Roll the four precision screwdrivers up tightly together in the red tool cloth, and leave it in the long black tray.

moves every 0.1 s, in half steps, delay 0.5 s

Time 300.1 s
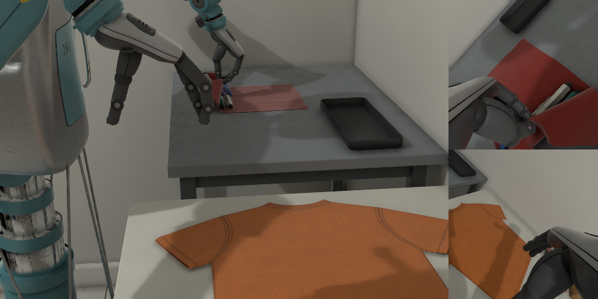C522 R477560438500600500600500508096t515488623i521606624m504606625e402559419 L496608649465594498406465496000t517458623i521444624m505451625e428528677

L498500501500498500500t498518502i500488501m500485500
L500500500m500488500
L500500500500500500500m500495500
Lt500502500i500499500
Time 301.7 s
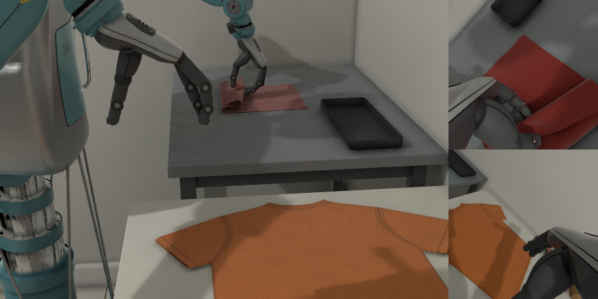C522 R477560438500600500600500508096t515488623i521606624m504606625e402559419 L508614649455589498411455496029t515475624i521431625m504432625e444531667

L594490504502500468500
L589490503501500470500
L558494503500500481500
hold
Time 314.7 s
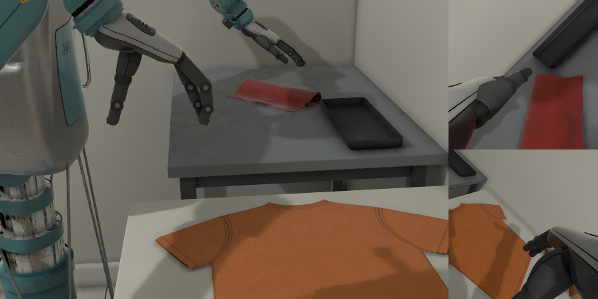C522 R477560438500600500600500508096t515488623i521606624m504606625e402559419 L525603650500600500400500495035t568407581i526363604m504351607e443514666

hold
Li500502501
Lt506496501i500499500m500499500
Lt535474501i502486493m500490499
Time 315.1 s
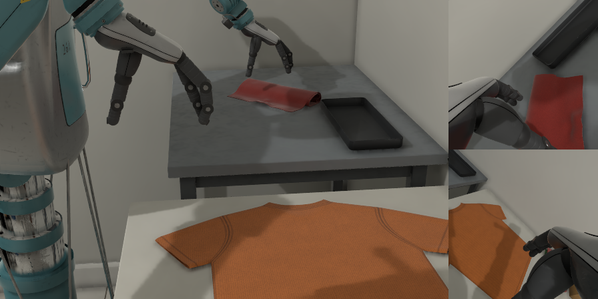C522 R477560438500600500600500508096t515488623i521606624m504606625e402559419 L525603650500600500400500495095t528501626i521392623m504390625e443514666

Lt557444488i503476487m500479495
Lt551419468i505469478m500461483
Lt513412453i504474478m500465480
Lt485436462i503483484m500482488
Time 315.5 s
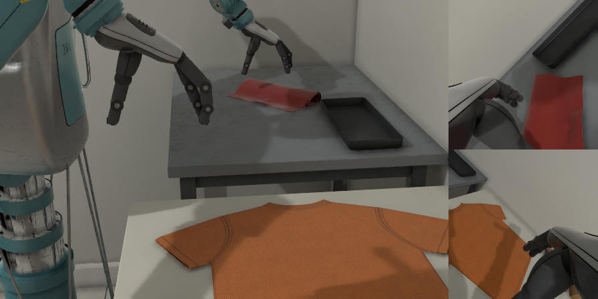C522 R477560438500600500600500508096t515488623i521606624m504606625e402559419 L525603650500600500400500495096t515512623i521394624m504394625e443514666

Lt478466479i501493492m500491491
Lt487488493i501495495
Lt494495498i500497496
L496510495499492496500t496497499
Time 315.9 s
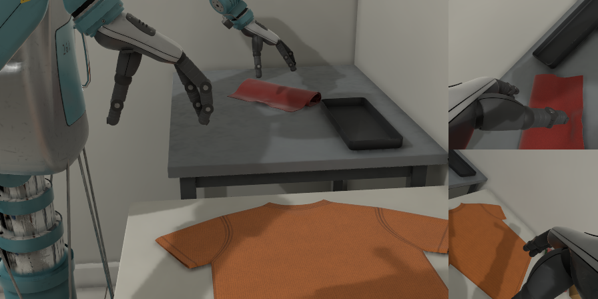C522 R477560438500600500600500508096t515488623i521606624m504606625e402559419 L525603650500600500400500495084t563477620i523378616m504378622e443514666

L489524487496482487500t497499500i500499499e477548526
L488534481495476478500t498499499e468570533
L487538479495470472500i500501501e465584530
L485542473494464466500i500499499
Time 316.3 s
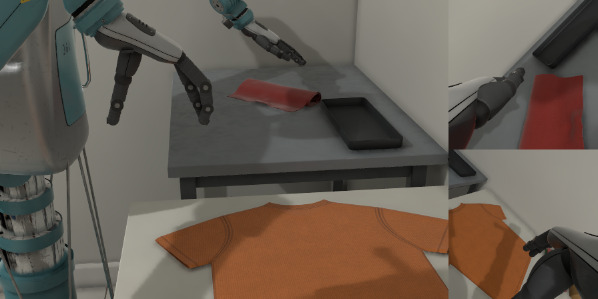C522 R477560438500600500600500508096t515488623i521606624m504606625e402559419 L525603650500600500400500495031t559399576i526359600m504348603e443514666

L483546472493460464500i500499499
L482548470492460463500i500501500
L483550467492460463500i500500499
L483552467493462464500i500501500
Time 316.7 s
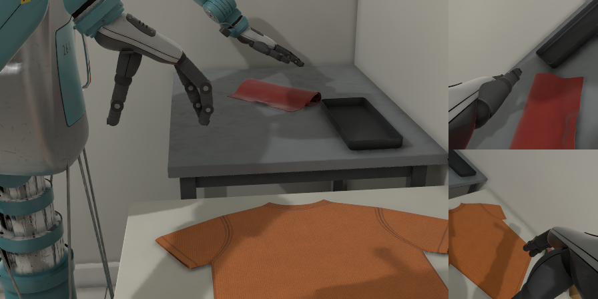C522 R477560438500600500600500508096t515488623i521606624m504606625e402559419 L523607647508600499402508484030t555396575i527356596m504347602e439522670

L487550473495470472500
L491548484496482482500e523546466
L496548493499492492500
L499548498
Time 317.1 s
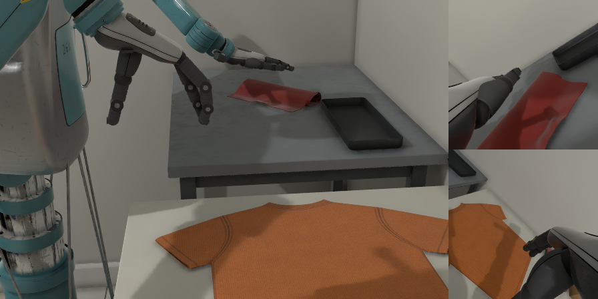C522 R477560438500600500600500508096t515488623i521606624m504606625e402559419 L521616642532595500414529457030t555396574i527356596m504347602e437539671

L509534510
L524516528
L532506540
L535504545m499504504
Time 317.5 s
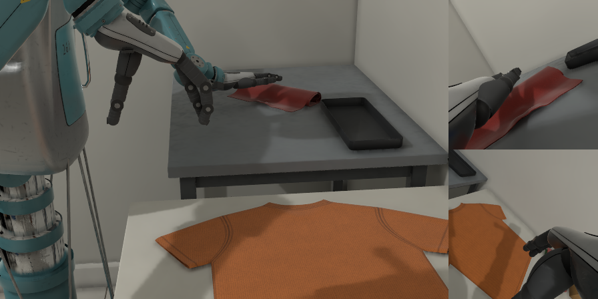C522 R477560438500600500600500508096t515488623i521606624m504606625e402559419 L519625637550587505432542440029t555396574i527357596m504347602e441552664

L537502545m498504505
L537502543i500500501m498504505e510492497
L537500543
L537500543m499503504
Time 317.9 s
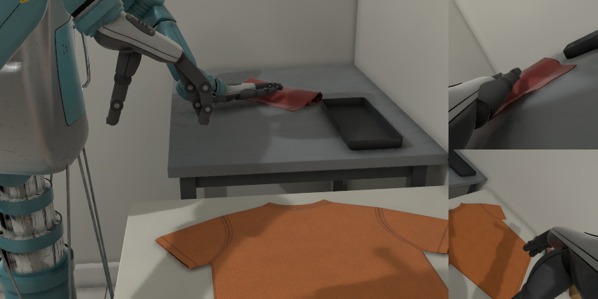C522 R477560438500600500600500508096t515488623i521606624m504606625e402559419 L521632639552585507435544439031t555396574i526357596m505344598e443556661

L527500531
L513500515
hold
L500502500m500501500
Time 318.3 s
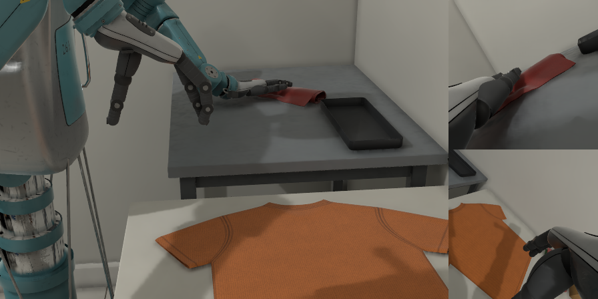C522 R477560438500600500600500508096t515488623i521606624m504606625e402559419 L529633649551585506434544439030t555396574i527356596m504346601e443555661

hold
L504502505
L513500515m501499499
L514486517m501498498
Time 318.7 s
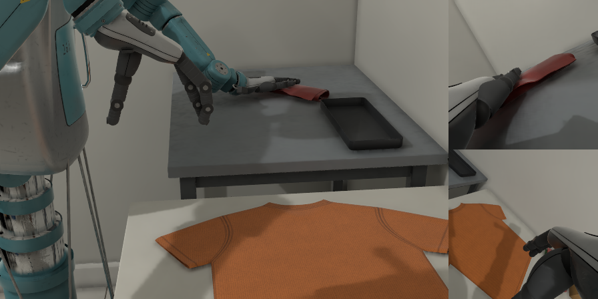C522 R477560438500600500600500508096t515488623i521606624m504606625e402559419 L534633655551586506434544439029t555396574i527356597m504348604e444555660

L509464508
L508444506497496511500m500499499e504452518
L516432510494490527500e516432512
L524424511492484540500e529424497
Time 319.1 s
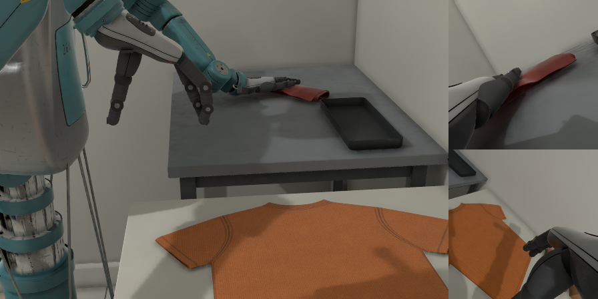C522 R477560438500600500600500508096t515488623i521606624m504606625e402559419 L534633655551586506434544439029t555396574i527356597m504349604e445555660

L527422512490482549500e538424482
L527420512489482552500e548430466
L529418512490482554500
L520438504490488541500
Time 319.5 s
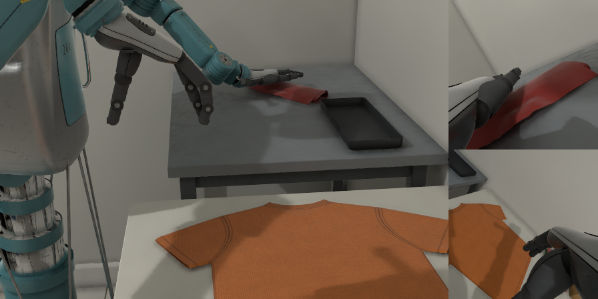C522 R477560438500600500600500508096t515488623i521606624m504606625e402559419 L537627658549587506434541438029t555396574i527356597m505347602e445550662

L507472496
L498496501
hold
hold
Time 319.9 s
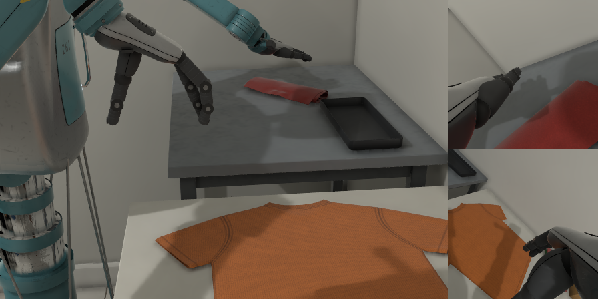C522 R477560438500600500600500508096t515488623i521606624m504606625e402559419 L541611661518598504433515427030t555396574i527356597m504347602e452535659

hold
hold
L500502500
hold
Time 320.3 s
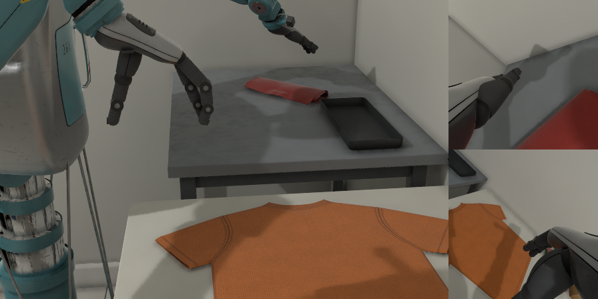C522 R477560438500600500600500508096t515488623i521606624m504606625e402559419 L543603661500600499436500424030t555396574i527356597m504347602e458531653

L499502498
hold
hold
hold
Lt513510506i499506506m500503503
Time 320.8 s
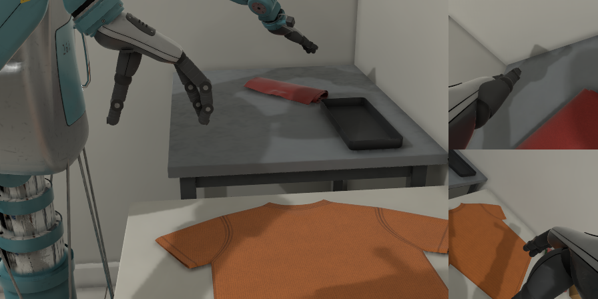C522 R477560438500600500600500508096t515488623i521606624m504606625e402559419 L543603661500600500436500424030t555396574i527356597m504347602e458531653

Lt523536522i497517516m500514512
Lt512566540i496526521m500529519
Lt475586544i496526518m500532517
Lt445582529m500532511
Lt450551512i498513506
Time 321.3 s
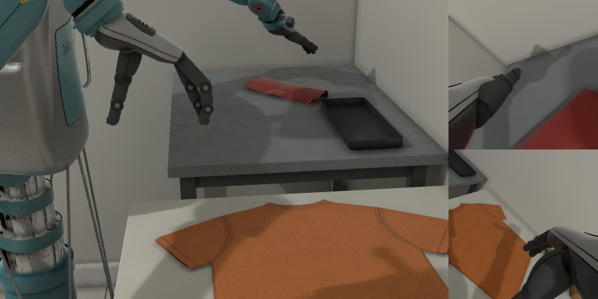C522 R477560438500600500600500508096t515488623i521606624m504606625e402559419 L543603661500600500435500424030t556396574i527357597m504347602e458531653

Lt472529498
Lt491513497
Lt492507498i500502501
hold
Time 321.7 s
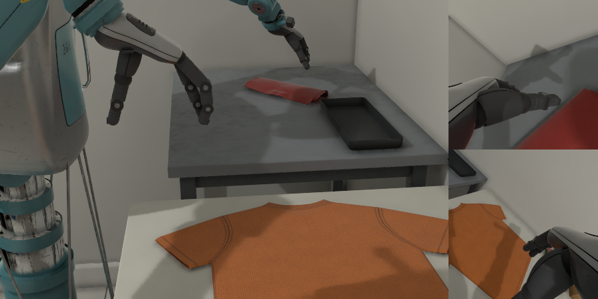C522 R477560438500600500600500508096t515488623i521606624m504606625e402559419 L543603661500600500435500424074t561470620i522384620m504378622e458531653

hold
Lt499499500
Lt518488503i501492497m500497500
Lt549459496i503480490m500487497
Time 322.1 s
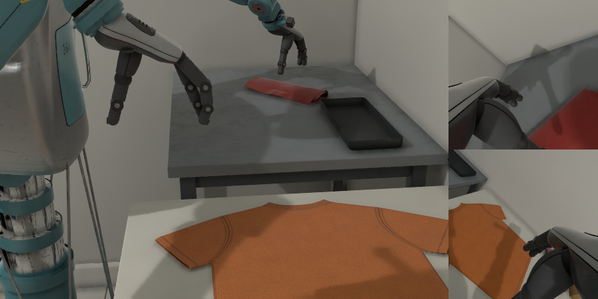C522 R477560438500600500600500508096t515488623i521606624m504606625e402559419 L543603661500600500435500424096t521511623i521394624m505393625e458531653

Lt559430478i505469479m500470490
Lt535412458i505472478m500461481
Lt493419455m500474486
Lm500485488
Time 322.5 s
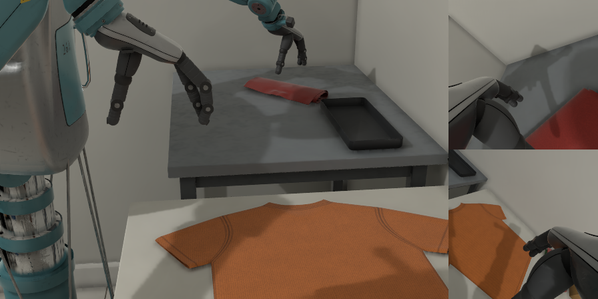C522 R477560438500600500600500508096t515488623i521606624m504606625e402559419 L543603661500600500436500424096t515512623i521394624m505393625e458531653

Lt481479488i500495494m500493493
Lt490494498i500496495
L495506497501500497500t496498499
L476526483505506482500
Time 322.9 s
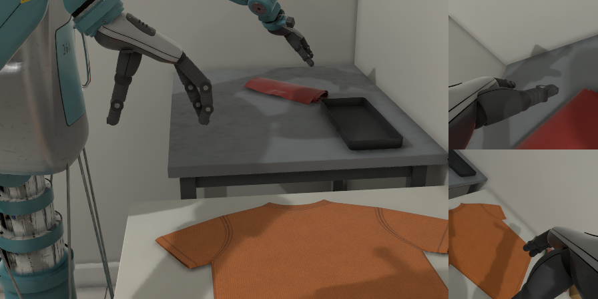C522 R477560438500600500600500508096t515488623i521606624m504606625e402559419 L543603661500600500436500424057t579432596i526363605m504357612e458531653

L456550466508512466500
L444562455510516457500i500497496
L442566449508516453500
L443568447508518453500
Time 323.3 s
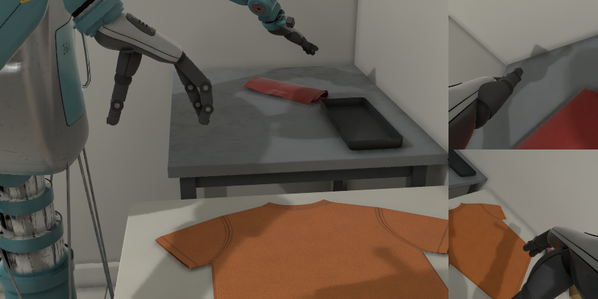C522 R477560438500600500600500508096t515488623i521606624m504606625e402559419 L543603661500600500436500424030t558398575i526359600m504347603e458531653

L447566452507516456500
L462558466505512469500i501498498
L480552483503506484500i501497497
L494548495
